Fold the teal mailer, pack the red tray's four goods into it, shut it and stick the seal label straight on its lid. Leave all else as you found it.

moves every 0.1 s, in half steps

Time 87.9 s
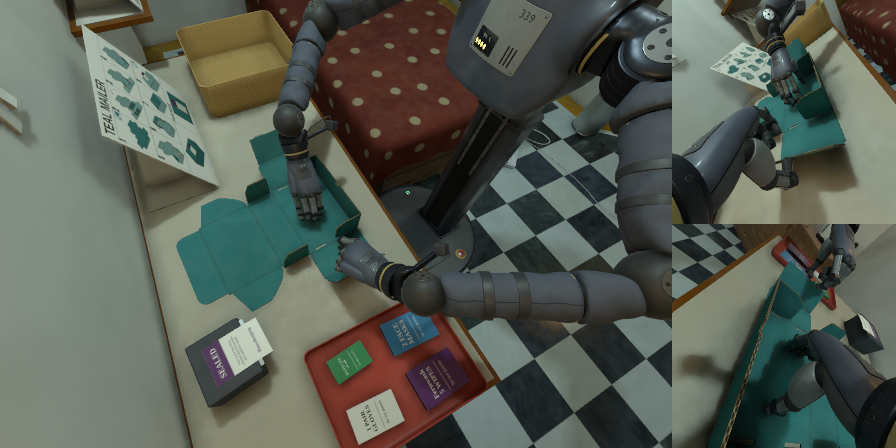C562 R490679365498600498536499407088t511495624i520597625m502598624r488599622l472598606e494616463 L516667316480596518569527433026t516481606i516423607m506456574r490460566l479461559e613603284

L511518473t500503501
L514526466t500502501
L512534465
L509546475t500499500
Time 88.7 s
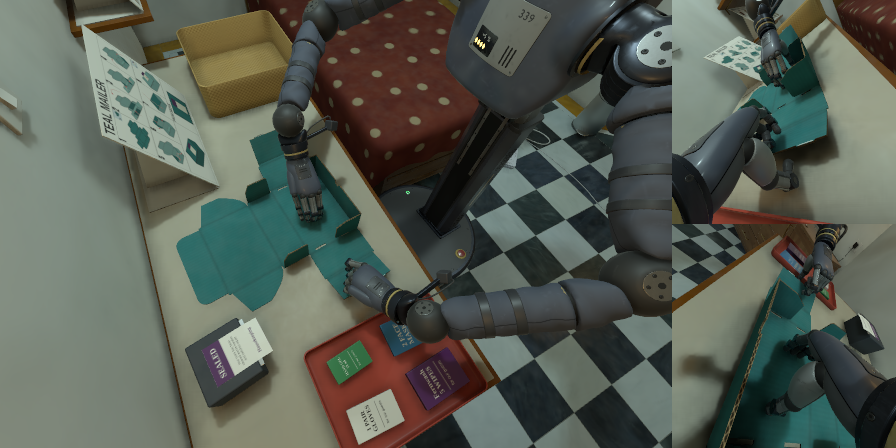C562 R490679365498600498536499407088t511495624i520597625m503598624r488599622l472598606e494615463 L520680308480596519569527433028t516482607i516423607m506456574r490460566l479461559e615609286

L496510500
hold
hold
L489504509
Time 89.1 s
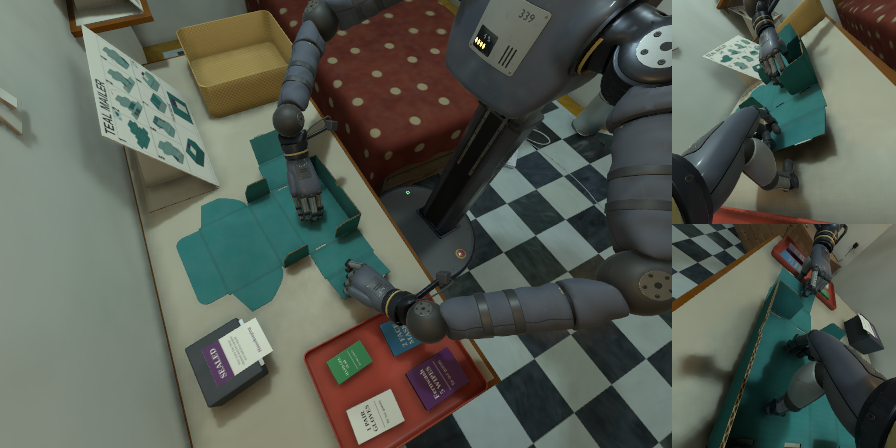C562 R490679365498600498536499407088t511495624i520597625m503598624r488599622l472598606e494615463 L521681308480596519568527432028t516482607i516423607m506456574r490460566l479461559e615610286

L484504518
L481504522
L481500520
L482484518502500500500t500501500
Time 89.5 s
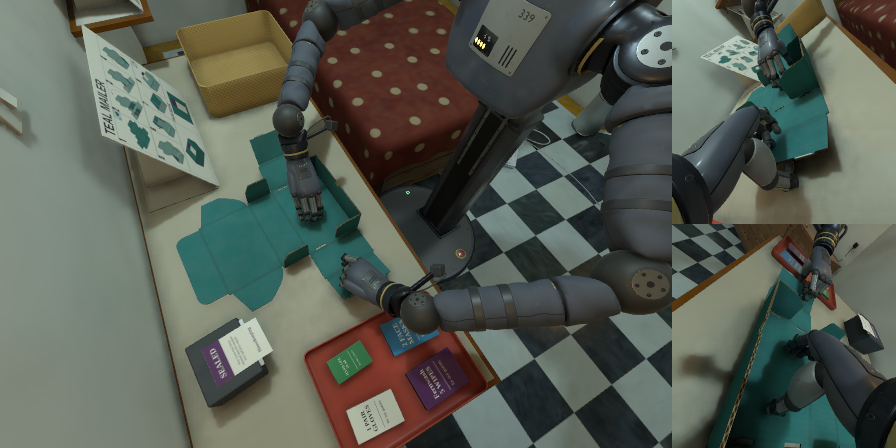C562 R490679365498600498536499407088t511495624i520597625m503598624r488599622l472598606e494615463 L518681312480596519569527432028t516482607i516423607m506456574r490460566l479461559e613610287

L484466518504500502500
L484454516503500504500
L484452516505500505500e505480491
L484452518507500505500e503480490
